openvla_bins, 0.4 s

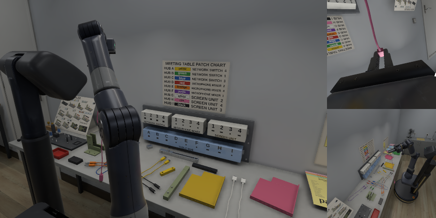R -256 -243 844, -10 1 99, -99 4 -10, 16. Base. Camera 640, -1 -96 -29

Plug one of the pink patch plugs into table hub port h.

128 128 128 128 128 128 0 128 128 128
